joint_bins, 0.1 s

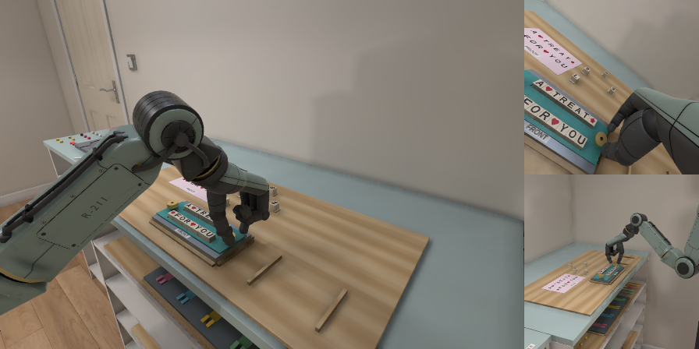R joints -32 7 119 13 -91 -18, 464 318 912, 0 0 -100, 58 82 0, 11, tips 16 34 149, 21 75 150, 8 53 90, -13 49 80. Torso joints 656. Base. Camera 558 -116 1220, -9 91 -40, 100 10 -1

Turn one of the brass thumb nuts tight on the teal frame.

125 127 128 126 129 131 22 128 128 128 128 128 128 128 128 128 128 128 128 128 128 128 128
